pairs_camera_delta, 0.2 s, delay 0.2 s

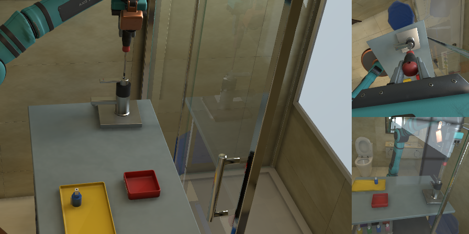R -162 -280 1923, -11 81 58, 98 -1 19, 31. Base. Camera 2104, 11 -81 -58

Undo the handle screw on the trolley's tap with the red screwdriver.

position x=-1 y=+7 z=+4 rotation rx=-1.6 ry=+11.8 rz=+8.6 grip=-9 | base forward=+0 left=+0 turn_left=+0.0
